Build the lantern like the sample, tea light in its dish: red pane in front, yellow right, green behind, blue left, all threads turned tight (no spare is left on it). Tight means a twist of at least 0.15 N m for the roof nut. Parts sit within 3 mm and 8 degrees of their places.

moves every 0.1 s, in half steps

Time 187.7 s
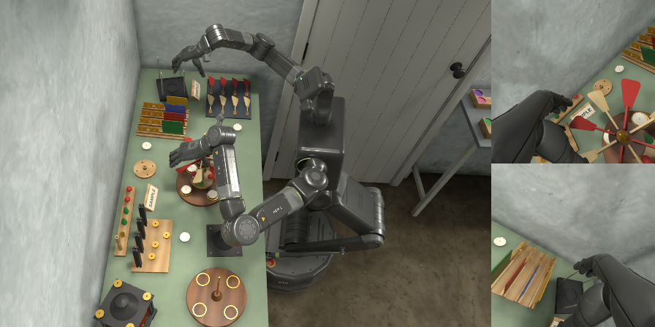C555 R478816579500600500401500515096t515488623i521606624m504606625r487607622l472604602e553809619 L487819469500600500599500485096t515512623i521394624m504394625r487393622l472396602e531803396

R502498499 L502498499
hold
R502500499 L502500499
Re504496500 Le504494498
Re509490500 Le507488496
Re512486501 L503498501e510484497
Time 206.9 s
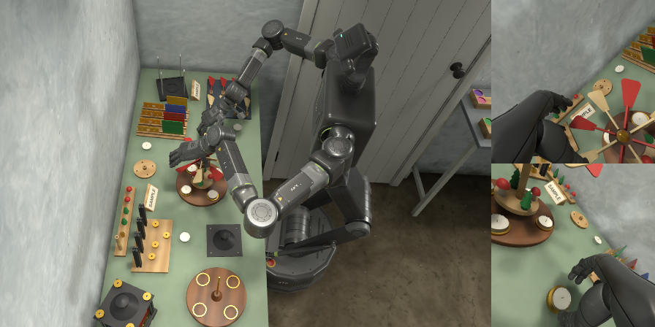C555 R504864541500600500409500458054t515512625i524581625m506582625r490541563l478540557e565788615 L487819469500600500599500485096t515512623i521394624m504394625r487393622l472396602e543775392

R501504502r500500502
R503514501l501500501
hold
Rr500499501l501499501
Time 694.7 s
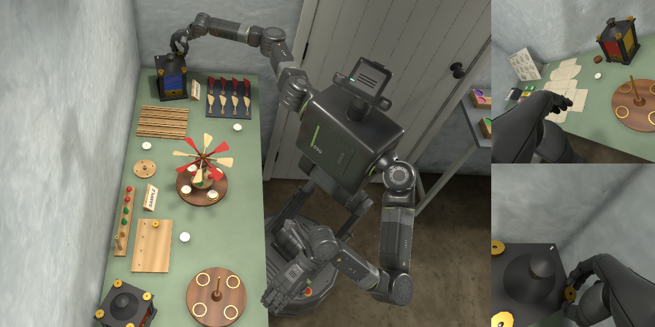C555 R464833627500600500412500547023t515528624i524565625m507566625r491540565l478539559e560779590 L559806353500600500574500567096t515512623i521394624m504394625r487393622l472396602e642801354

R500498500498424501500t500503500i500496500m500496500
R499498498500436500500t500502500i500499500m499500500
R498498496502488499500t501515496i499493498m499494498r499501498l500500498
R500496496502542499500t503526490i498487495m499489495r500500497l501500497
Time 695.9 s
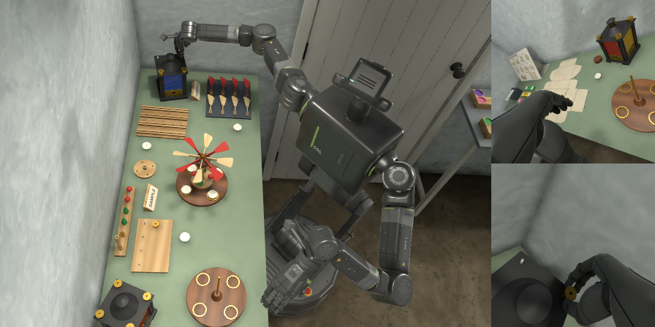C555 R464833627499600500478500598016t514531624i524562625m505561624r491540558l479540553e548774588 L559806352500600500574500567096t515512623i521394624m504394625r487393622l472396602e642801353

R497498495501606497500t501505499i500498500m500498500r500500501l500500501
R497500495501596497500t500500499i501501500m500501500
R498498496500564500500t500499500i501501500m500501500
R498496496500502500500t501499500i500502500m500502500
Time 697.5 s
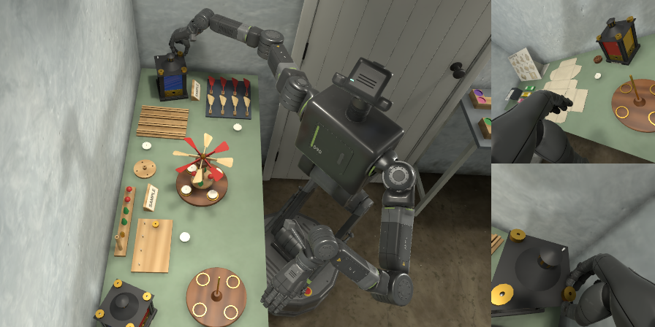C555 R464833628500600499401500517022t515528625i524564626m506565626r490540565l479539559e557782589 L559806353500600500574500567096t515512623i521394624m504394625r487393622l472396602e642801353

R500498496502466499500t500505499i500498499m500498499
R501496497502490499500t501513496i499494498m500496498r500501498l500500498
R501496497t502520493i499491497m499493496r500500497
Rt501518494l501500497
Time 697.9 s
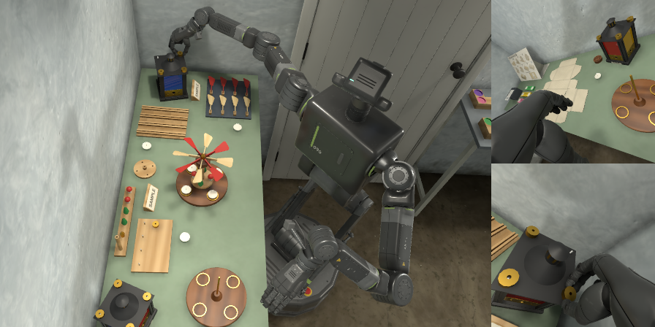C555 R465833628500600500400500502017t516531624i524563625m506563625r490540564l479539558e554783588 L559806352500600500574500567096t515512623i521394624m504394625r487393622l472396602e642801353

R499496498500504500500t501519494i498489497m500492497r500500497
R498496496500530500500t501519493i498488496m500492497r500500497l501501497
R498496496502558499500
R500496496502574499500t502519494i498490497m500494498r500501497l500500498
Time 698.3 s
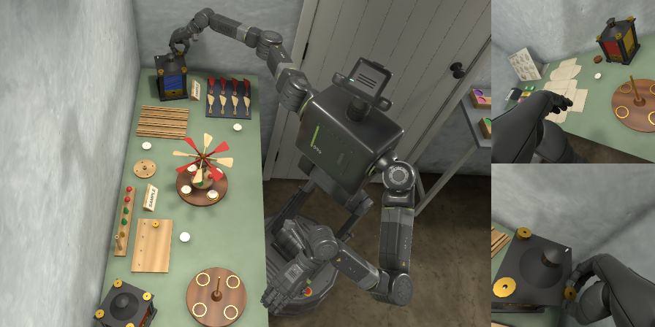C555 R464833628500600500402500522016t515531624i524562625m506562624r490540561l479540555e558781589 L559806352500600500574500567096t515512623i521394624m504394625r487393622l472396602e642801353

R500496496500578500500t502517494i498491497l500500498e513472507
R500496496500582500500t502516495i498492497m500495498r500501497l500500498e498484501
R498496496500590500500t502515495l500501498
R498496496500600500500t502514496i499492498m500495498r500501498
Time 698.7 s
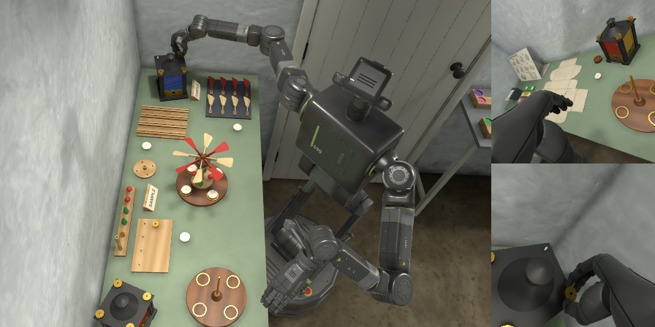C555 R464833627500600500429500571016t514531624i524563625m506562624r490541558l479540552e558776590 L559806353500600500574500567096t515512623i521394624m504394625r487393622l472396602e642801354

R498496496500610500500l500501499
R498496496500614500500r500501499l500501499e408490472
R498498496502616499500t502511497i499494498m500496499
R498498496502606499500t501504499i499499499m500499499
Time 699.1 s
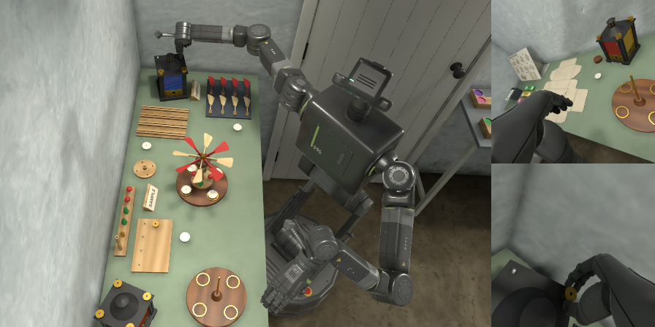C555 R464833628500600500499500600016t513531624i524562625m506562624r490542556l478541551e542774585 L559806352500600500574500567096t515512623i521394624m504394625r487393622l472396602e642801353

R499498494499594498500t501500500i500501500m500501500r500499500l500499501
R500498496499564498500t501499500i500502500m500501500
R500496496499502498500t501498500i500502500m500502500
R503496496498446501500t501497500i500503500m500502500e567516540
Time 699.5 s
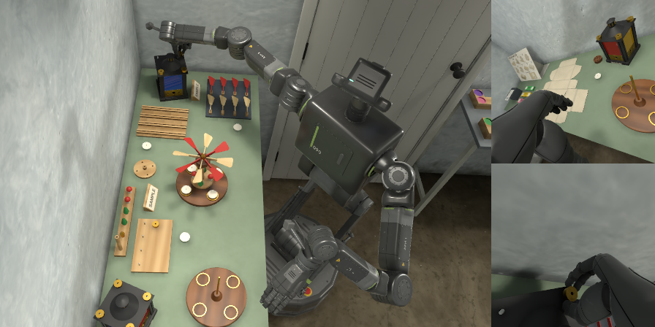C555 R464833627501600501541499591020t513529624i524564625m506565625r490541556l478541552e528772578 L559806352500600500574500567096t515512623i521394624m504394625r487393622l472396602e642801353

R505496497498410501500t501496500i500504500m500502500
R504496498498394501500t500497500i500503500m500502500
R504496498500386500500
R502496499501384502500t500499500r500500503l501500502e595516529
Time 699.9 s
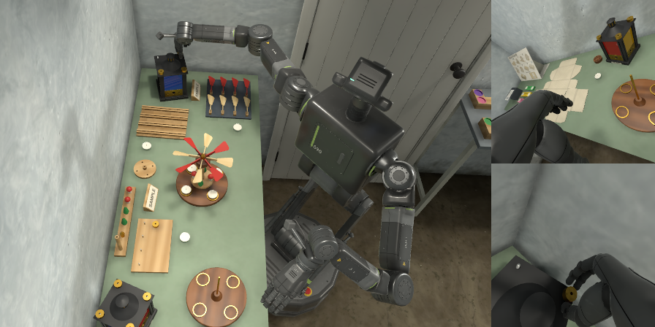C555 R464833627501600500470500596027t514526624i524568625m506568625r490541557l478540552e549775588 L559806352500600500574500567096t515512623i521394624m504394625r487393622l472396602e642801354

R502496499501392502500t501500500r500499503l501498503
R500498500499404503500i499500500r500499507l501499505
R500498500498414501500t501505500i499495500m500496500r500500507l500499506
R499498498498420501500l500500505
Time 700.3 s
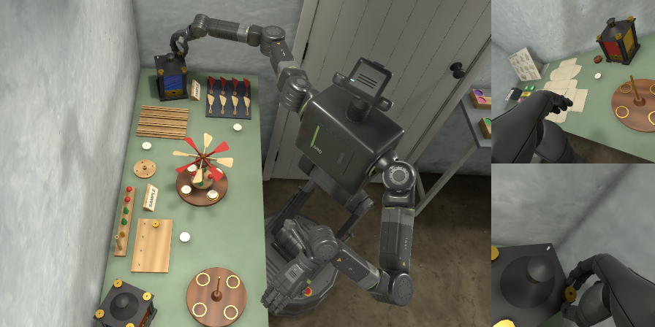C555 R464833627500600500420500560027t515526624i524568625m506568625r490540562l479539556e559778590 L559806352500600500574500567096t515512623i521394624m504394625r487393622l472396602e642801353

R500498500501422502500i500495500m500496500
R500498500501422502500i500499500m501500500
R501498497500456500500t501513496i499494498m500495498r500500499l501500498
R500496496500512500500t502525490i498488495m499490495r500500497
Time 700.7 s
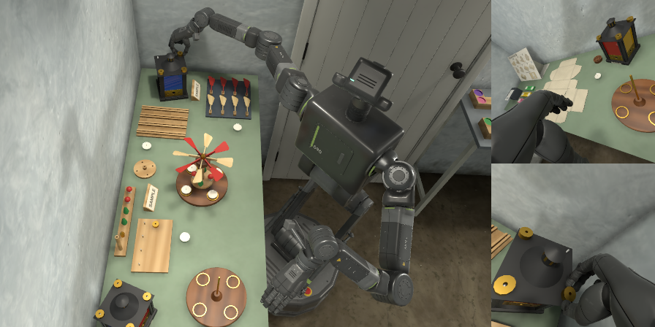C555 R464833628500600499401500511019t515529624i524563625m507564625r490541566l479539559e555782589 L559806353500600500574500567096t515512623i521394624m504394625r487393622l472396602e642801353

R500496496502556499500t503531487i498486494m499487494l501500497e529484508
R500496496503574501500t503529488r500500497l501500497
R498496496502580499500t504529488i498484495m500487495r500500497e502478504
R498496496500584500500i498485495l500500498
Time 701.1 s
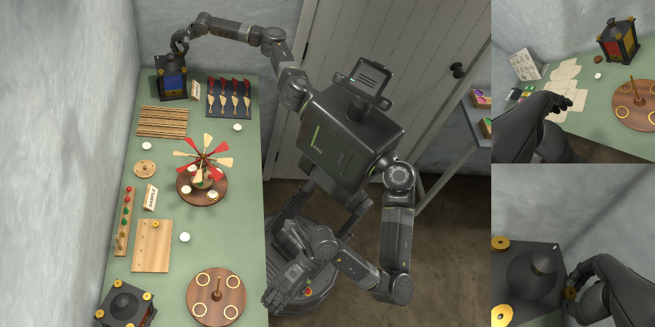C555 R465833628500600500415500553015t514532623i524562624m506562624r491540562l479539556e560778590 L559806352500600500574500567096t515512623i521394624m504394625r487393622l472396602e642801353

R498496496500594500500t504527489i497486495m500488495r500500497l500500498
R498496496500604500500t504524491i497489496m499490496l500500498e445486487
R497496495500612500500t504521493i497490497m499492497r499500497l500501498
R498496496500616500500t504518494i498491497m500493497l500501498
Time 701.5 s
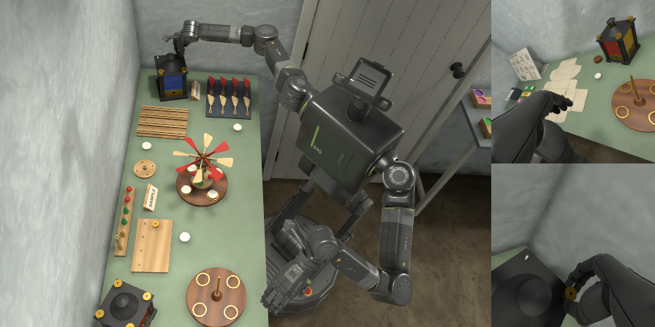C555 R464833627500600500468500595015t514532624i524562625m505562624r490540559l479539553e550775588 L559806352500600500574500567096t515512623i521394624m504394625r487393622l472396602e642801353

R498498496500612500500t502509498i499496499m501496499r500500499l500500499
R498498496499602498500t500501500i500499500m501500500r501500501l500499501
R497498495499588498500t500499500i500501500m500501500
R500498496499536498500i500502500m500502500
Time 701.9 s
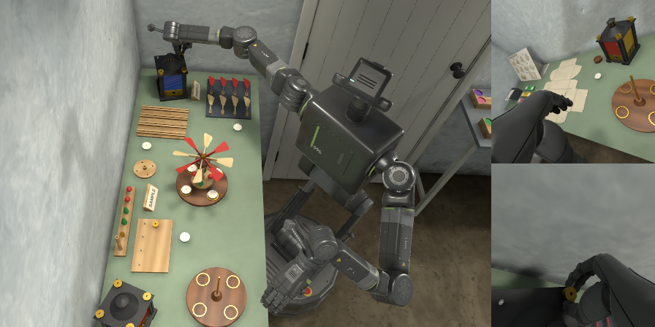C555 R464833628500600500538500593019t513530624i524563625m506564625r491540559l478539553e529772578 L559806352500600500574500567096t515512623i521394624m504394625r487393622l472396602e642801353

R500496496500470500500t501498500i500502500m500502500
R505496497498424501500t501497500i500502500m500501500e594520554
R504496498498402501500i500503500m500502500
R504498498498390501500i500501499m500502499
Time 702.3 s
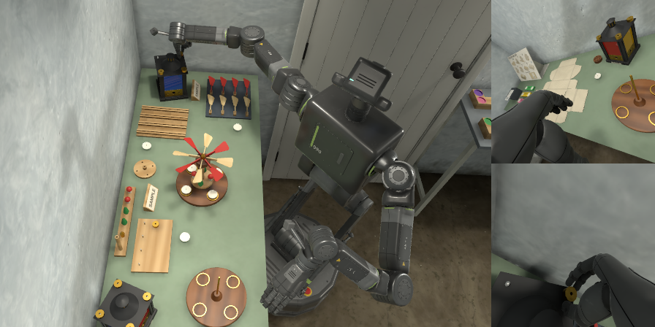C555 R464833627500600500500500600024t514528624i524566625m506566625r491540559l478539554e541775585 L559806352500600500574500567096t515512623i521394624m504394625r487393622l472396602e642801354

R504498498500386500500t500498500i500501500m500501500r499500502l501500502
R503496496501388502500t501498500i500501500r499500504l501500503e583516523
R501496497501398502500m500500501r499499503
R499498498499408503500t501502500i500498500m500499500r500500505l500500504
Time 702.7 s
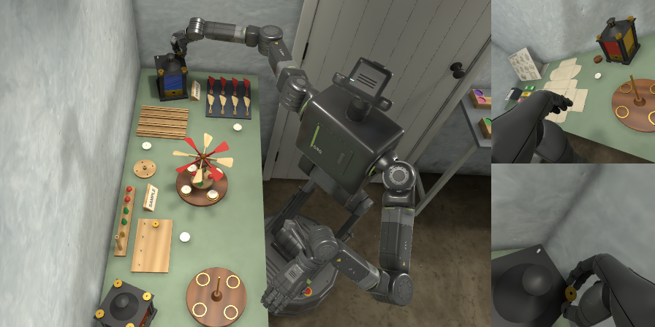C555 R464833627500600501430500572027t515526624i524567625m506567625r490540562l479539556e558777590 L559806352500600500574500567096t515512623i521394624m504394625r487393622l472396602e642801354

R500498500498418501500t500504500i500496500m500496500
R500498500500420500500
R500498500501422502500t500503500i500496500m500496500
R499498498500432500500t500499500i499500500m500501500
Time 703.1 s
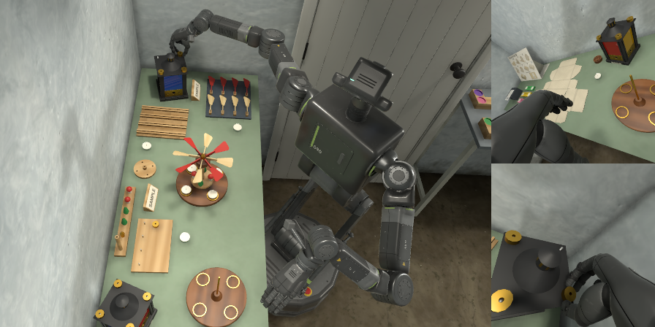C555 R464833628500600500403500524020t515529624i524564625m506564625r490540566l479539559e558781589 L559806353500600500574500567096t515512623i521394624m504394625r487393622l472396602e642801354

R501498497500482500500t501512497i499495498m500496498r500500499l500501499
R500496496502536499500t502524491i498489496m500490495r500500497l500500498e521490505
R502496495502570499500t504532487i498485495m499486494l501500497
R500496496501578502500r500500497l501501497e517476507
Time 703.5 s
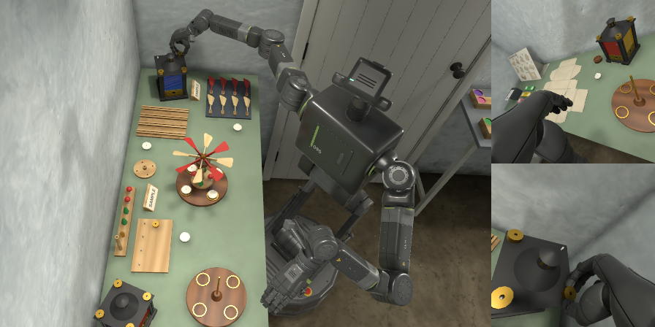C555 R465833628500600500406500534016t514532623i524563625m506562624r490540563l479539557e559780590 L559806352500600500574500567096t515512623i521394624m504394625r487393622l472396602e642801353

R498496496501582502500i497484495m500486494r500500497l501501497e495484503
R498496496500588500500
R497496495499600498500t504526490i498485495m500488495r500500497l500500498
R497498495500610500500t504523492i498487496m500490496l500500498
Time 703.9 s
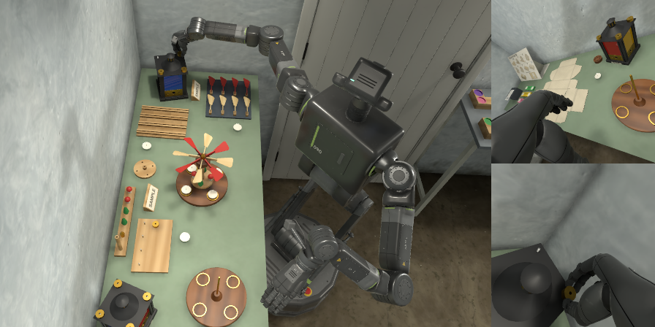C555 R465833628500600500442500582015t514532623i524563625m506562624r491540560l479540554e556776590 L559806353500600500574500567096t515512623i521394624m504394625r487393622l472396602e642801353

R496498496500616500500t503520493i498489496m500492496r500501497l500500498
R496498496500616500500t503514496i498493498m500494498r500500498
R496498496499608498500t501505498i499498499m500498499r500500501l500500501
R497500495499596498500t501500500i500501500m499500500
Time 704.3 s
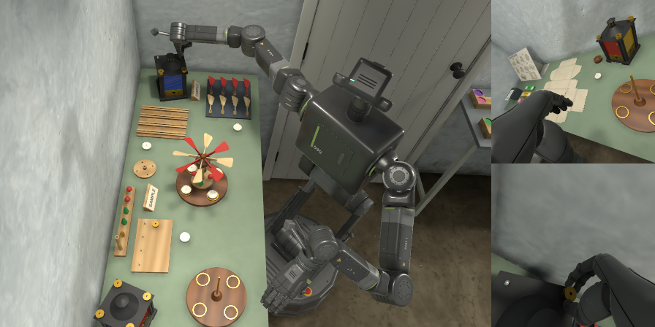C555 R464833627500600500516500599016t513531624i524562625m506562624r491540558l479540553e537773583 L559806352500600500574500567096t515512623i521394624m504394625r487393622l472396602e642801353

R498498496499564498500t501499500i500502500m500501500
R500496496500502500500t502499500i500502500m500502500e499510498
R502496495498446501500t501498500i500503500m500502500e565520541
R505496497498412501500t501497500i500504500m500503500
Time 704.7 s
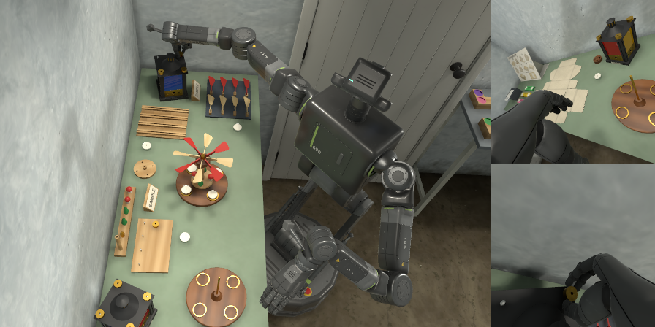C555 R464834627500600500526500596021t514529624i524565625m505565624r491540560l479540554e533774581 L559807352500600500574500567096t515512623i521394624m504394625r487393622l472396602e642801354

R504496498500392500500t500497500
R502496499500386500500i500501500
R501496497498386501500t500498500r500500502l500500502e589518527
R502498499499394503500i499500500m501500500r500500504l500499504
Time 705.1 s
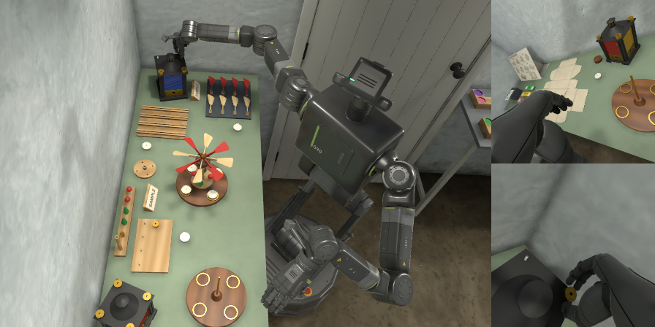C555 R464833627501600500452500588026t514526624i524567625m505567625r491540560l479540554e553776589 L559806352500600500574500567096t515512623i521394624m504394625r487393622l472396602e642801354

R502498499499402503500m501501500
R500498500501412502500t501499501r499501503l500499503
R499498498501420502500m500501501r499500502
R499498498498424501500t501504501i500496501m500496501r500500503l500500502
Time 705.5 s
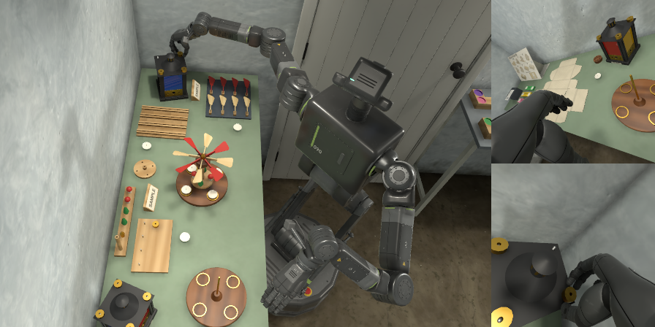C555 R464833627500600500409500542028t515525624i523568625m506568625r490541564l478539558e559780590 L559806353500600500574500567096t515512623i521394624m504394625r487393622l472396602e642801354

R500498500500422500500t500505500i500496500
R499496498500436500500t500506500i500495500m500495500r500500501
R501496497501466502500t500505499i500497499m500497499
Rt501516495i499493498m500493497r500500498l501501498
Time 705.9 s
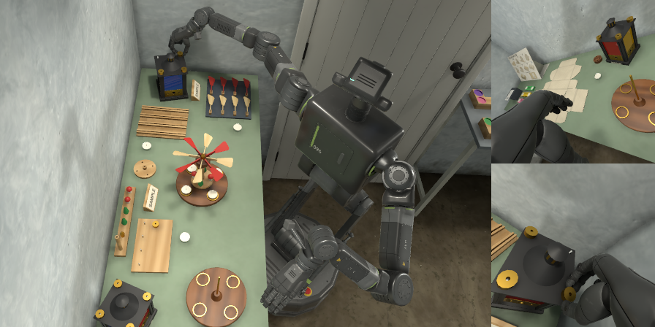C555 R464833628500600500400500503020t515529625i523563625m506563626r490540566l478539560e554783588 L559806353500600500574500567096t515512623i521394624m504394625r487393622l472396602e642801354

Rt502525491i499489496m499490495r500500497
Rt502522492r500500497l501501497
R498496496502504499500t501520493r500500497
R498496496500530500500m500492497r500500497l500500498
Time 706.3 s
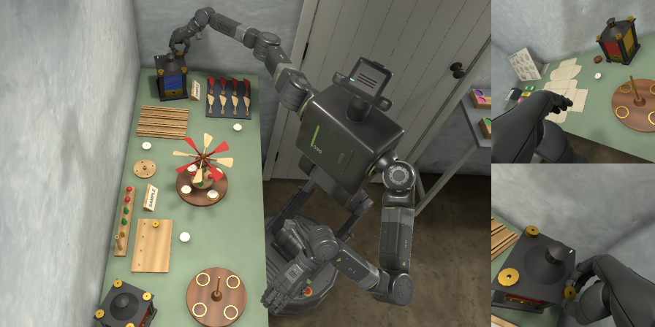C555 R465833628500600500400500504016t516532624i524562625m505561624r490540563l479540557e554783588 L559806353500600500574500567096t515512623i521394624m504394625r487393622l472396602e642801354

R498496496500558500500t501520493i498489497r500500497l500500498e534486510
R500496496500574500500t502521493r500500497l500500498
R500496496500578500500t502519493i498490497r500500497l500501498e517474507
R498498496500582500500t503517494i498491497m500494497l500501498e496482502
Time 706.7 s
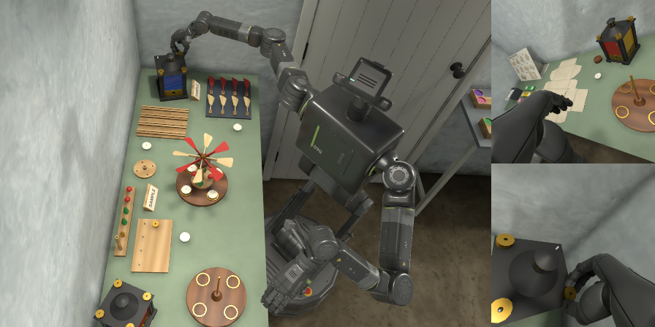C555 R465833628500600500411500546015t514532624i525562625m505562624r490540559l479540554e560779590 L559806352500600500574500567096t515512623i521394624m504394625r487393622l472396602e642801354

R498498496500588500500t503514496i498493498m501495499r500501497l500501498
R497496495500600500500t503513497m501496499l500501498
R497498495500610500500t504512497i498494498l500501498
R498498496500618500500t504511497i498494498m500496498r499501499e410492471
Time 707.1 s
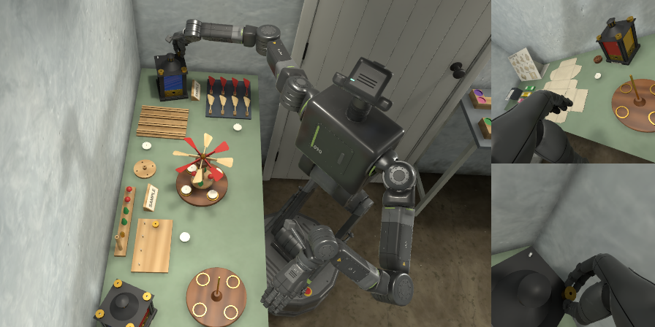C555 R464833627500600500460500592016t513531624i524562625m506562625r490541557l478542552e552776589 L559806353500600500574500567096t515512623i521394624m504394625r487393622l472396602e642801354

R498498496499614498500t503508498i499496499m500497499
R497498495499606498500t501503499i500499500m500499500r500501500
R497500495499596498500t499500500i500501500m500501500r501499501l500500501
R498498496499564498500t500499500i500501500m500501500
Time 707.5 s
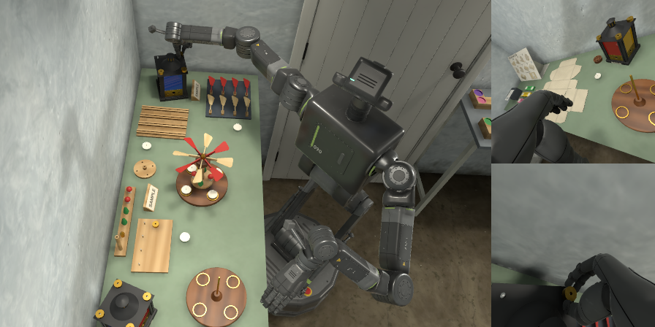C555 R464834627500600500531500595018t513530624i525563625m506563625r490542557l478542551e532773580 L559806352500600500574500567096t515512623i521394624m504394625r487393622l472396602e642801354

R500496496499502498500t500498500i500502500m500502500
R503496496500446500500t501498500i500502500m500502500
R505496497498412501500t501496500i500504500m500503500r500500501l500499501e606526555
R504496498498394501500m500503500r499500504l501498503
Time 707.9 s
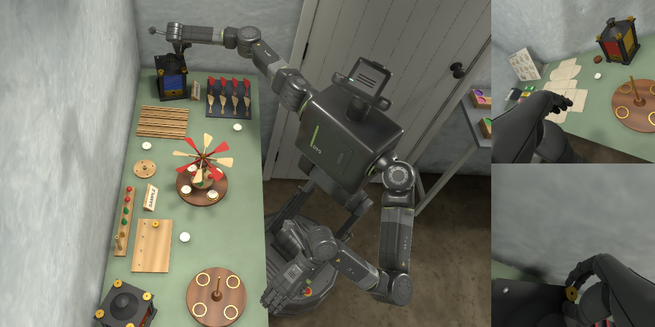C555 R464833627501600500509500600024t513528624i524566625m506567625r491541557l478542552e539775584 L559806352500600500574500567096t515512623i521394624m504394625r487393622l472396602e642801354

R504496498500386500500t501497500i499503500r500499504l501498505
R502496499501384502500t501499500r500500506
R502496499501392502500r500500504l500500503
R502498499498404501500r499501503l500500502
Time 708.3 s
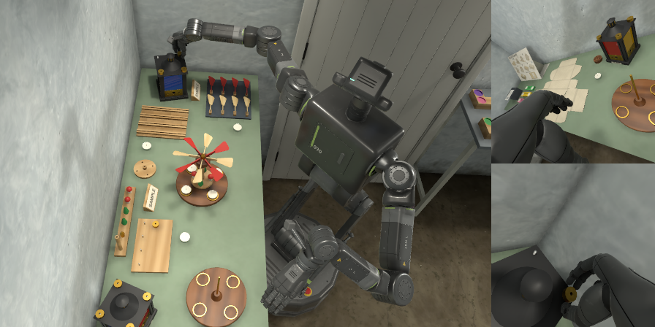C555 R464833627500600501437500577029t514525624i524569625m506569625r491540564l479540557e557777590 L559806352500600500574500567096t515512623i521394624m504394625r487393622l472396602e642801354

R500498500498414501500t501505500i500495500m500495500r499500503l500499502e522526500
R500498500499420503500r500500502
R500498500501422502500i500495500m500495500
R502498499500422500500i500499499m500499499
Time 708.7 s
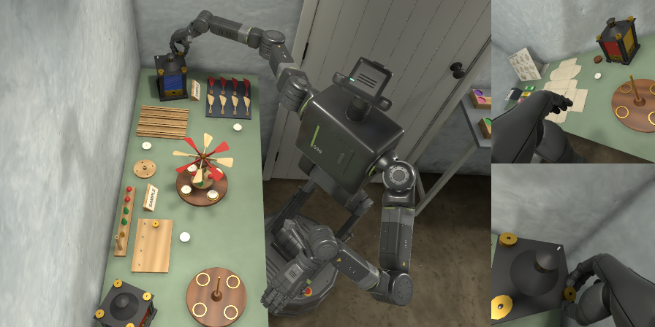C555 R465833628500600500405500530021t515529624i524565626m506564625r490540566l478539559e559782589 L559806353500600500574500567096t515512623i521394624m504394625r487393622l472396602e642801354

R498496496500454500500t501512497i499494498m500495498r500500498l501500499
R500496496501512502500t502523491i498488496m500490495r500500497l501500497
R500496496502556499500t503531487i498485495m499487494
R500496496502574499500t503529488r500500497
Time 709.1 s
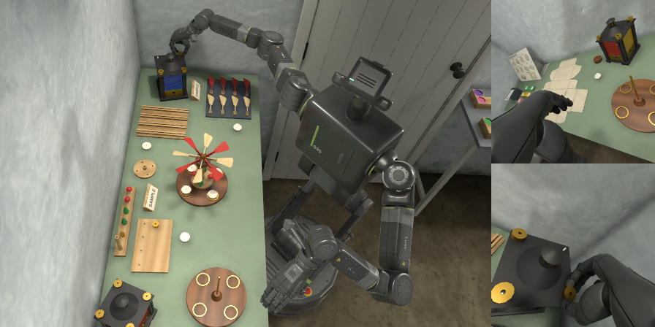C555 R464833628500600500402500522016t515531624i523563625m506562624r490540564l479539557e559782590 L559806353500600500574500567096t515512623i521394624m504394625r487393622l472396602e642801354

R500496496500578500500i498486495m499487494r500500497l501501498e505470506
R498496496501582502500t503526489m500488495l501501498
R498496496500592500500t503523491i498488496m501490496r500500497l500501498
R498496496500602500500t503521493i498489497m501491497l500500498
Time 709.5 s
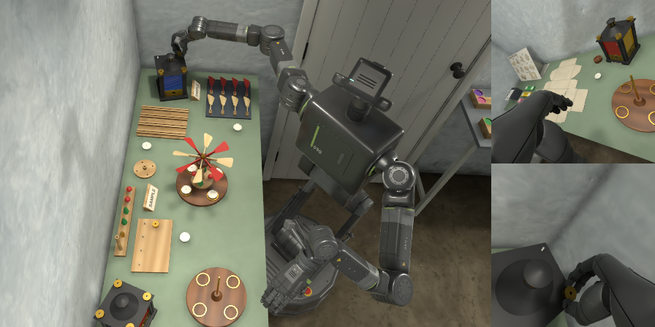C555 R465833627500600500435500576015t514532624i524562625m506562624r490540561l479540554e557776590 L559806352500600500574500567096t515512623i521394624m504394625r487393622l472396602e642801353

R497496495500610500500t503519493i498490497m500492497r500500497l500500498e422490479
R496498496500618500500t503517495i498491498m500493498l500501498
R496498496499614498500t502510498i499495499m500496499r500500499l500500499
R498498496499602498500t501501500i500500499m500499500r500500501l500500501
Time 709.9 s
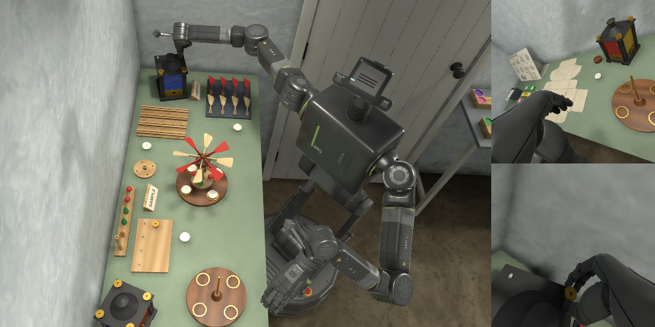C555 R464833627500600500506500600016t513531624i524562625m506562625r491540558l479540552e540773584 L559806352500600500574500567096t515512623i521394624m504394625r487393622l472396602e642801354

R500500496499588498500t501500500i500502500m500501500
R500498496500540500500t501499500i500502500m500502500
R500496496500476500500t501499499i500502500m500502499
R504496498498430501500t501497500i500502500m500501499e585522549
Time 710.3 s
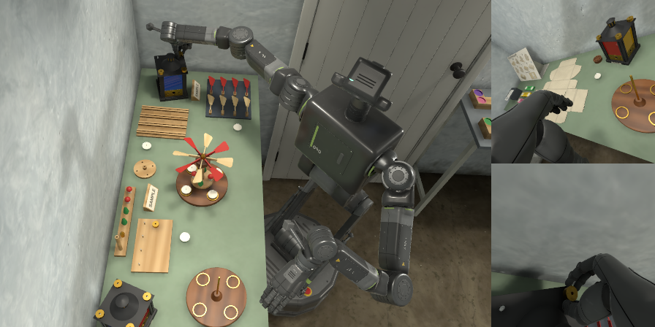C555 R464834627500600500533499594020t514530624i525565625m506565625r491540559l479540553e531772579 L559807352500600500574500567096t515512623i521394624m504394625r487393622l472396602e642801354

R504494498500404500500t500497500i500503500m500503500
R504496498500390500500t500497500i500502500m500502500
R504496498500384500500t500498500r500500501l500500501
R501496497498388501500t501498500r500500502l500499503
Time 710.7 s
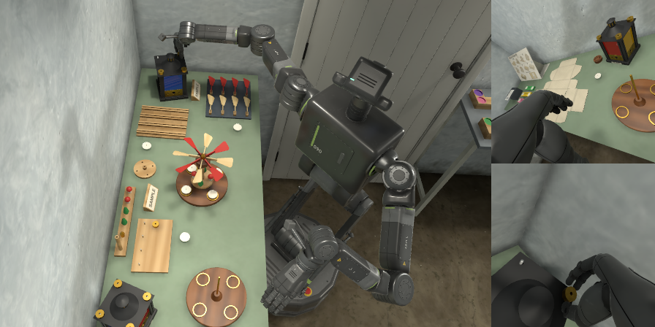C555 R464833627501600500462500592026t514526624i525567625m506568625r491540559l479540554e551775589 L559806352500600500574500567096t515512623i521394624m504394625r487393622l472396602e642801354

R499498498499398503500i499501500l500499504
R500498500501408502500t501502501i499499501m500499501r499500506l500499505e538520505
R502498499501416502500t500504500i499496500m500496500
R500498500500422500500t500505500m500496500r500500504
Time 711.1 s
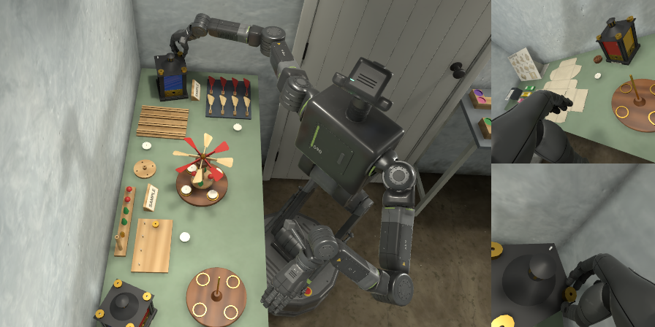C555 R464833627500600500413500550024t515527625i524566626m506567625r490540565l478539559e560779590 L559806353500600500574500567096t515512623i521394624m504394625r487393622l472396602e642801354

R500498500498422501500t500502500i500498500m500498500
R499498498500430500500t501508498i500496499m500497499r500500499
R501498497501476502500t502521493i499490497m500492497r500500497l501501498
R500496496502532499500t503531487i498484494m500487494
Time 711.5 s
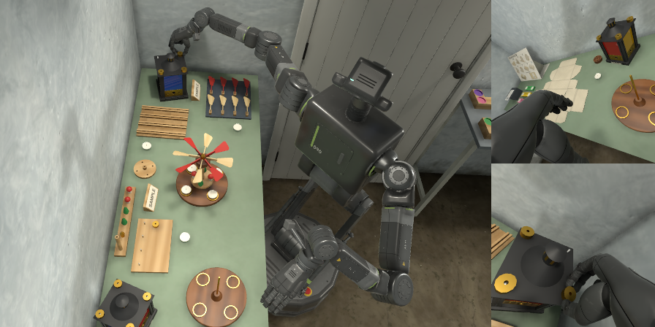C555 R464833628500600500401500511018t516530624i524563625m506563624r490540565l478539559e556782589 L559806353500600500574500567096t515512623i521394624m504394625r487393622l472396602e642801353

R500496496502568499500i498486495r500500497l501501497e530472510
R500496496502576499500t503529488i497485495m499488495r500500497
R498496496501580502500t504527489i497487496l500500498e501482502
R498496496500588500500t504524491i497488496m499489495r500500497l500500498
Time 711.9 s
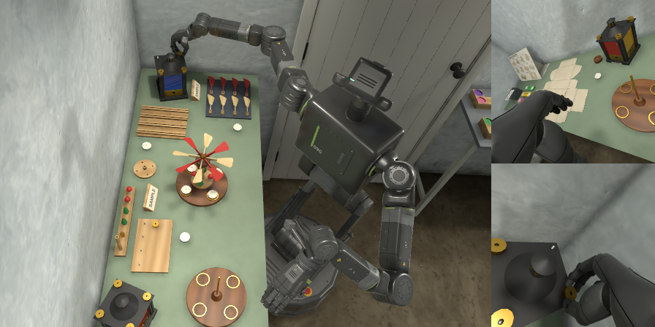C555 R465834627500600500418500557015t514532624i524562625m506562624r490540561l479540556e559777590 L559806352500600500574500567096t515512623i521394624m504394625r487393622l472396602e642801354

R498496496500600500500t504521492i498489496m500491496l500500498
R498496496500610500500t504518494i498491497m500493497r500501497l500501498e429488484
R498496496500616500500t504516495i499492498m500494498l500501498
R498496496500616500500t503513496i499494498m500495498
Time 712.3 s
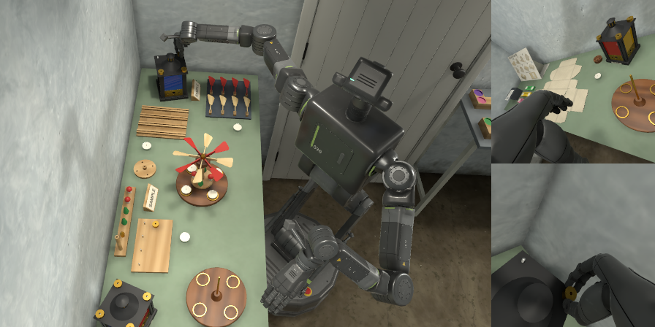C555 R464834627500600500476500597016t514531624i524562625m505562624r490541558l478541553e548775588 L559806352500600500574500567096t515512623i521394624m504394625r487393622l472396602e642801354

R498498496499608498500t501505498i500498499m500498499r500499500l500499500
R498500496499598498500t499500500i500501500m500501500r500499501l500499501
R498498496499568498500t500499500m500501500
R500496496500508500500t501499500i500502500m500502500r500500501
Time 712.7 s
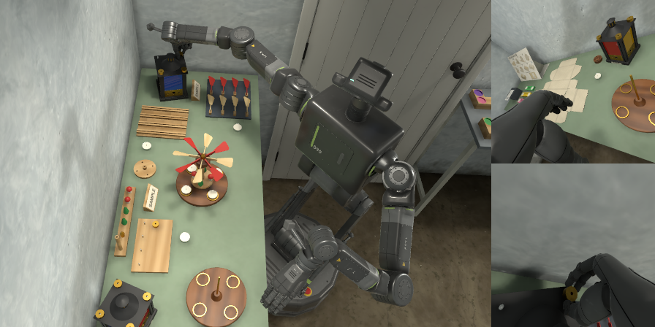C555 R464834627500600500540500592019t513530624i524563625m505564625r490540559l478540554e528772577 L559806352500600500574500567096t515512623i521394624m504394625r487393622l472396602e642801354

R503496496500450500500t501498500i500502500m500502500
R505494497500414500500t500497500i500504500m500502500e601522555
R504494498500396500500t500497500i500503500m500502500
R504496498500388500500t500497500r500500501l500500501
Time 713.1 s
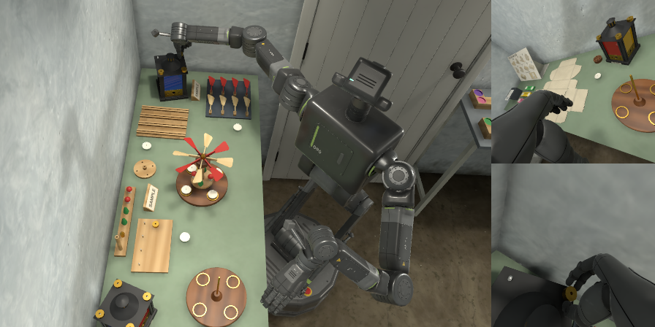C555 R464833627500600500492500600025t513528624i524567625m505567625r490540559l478540554e543775586 L559806352500600500574500567096t515512623i521394624m504394625r487393622l472396602e642801354

R502498499500384500500t501498500r500500502l500500502
R502498499498392501500m501500500r500499503
R502498499499402503500m501501500r500500502
R500496500499412503500r500500502l500500502e528526502
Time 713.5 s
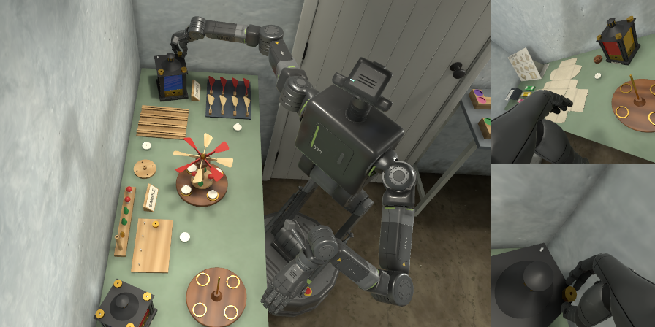C555 R464833627501600500426500567027t514526624i524568625m506568625r491539562l478540556e558777590 L559806352500600500574500567096t515512623i521394624m504394625r487393622l472396602e642801353

R500498500499420503500r500500502
R499498498500422500500t501503501i499496501m500496501r500501504l501499504
R499498498500422500500
R498496496500434500500t501504500i500495500m500496500
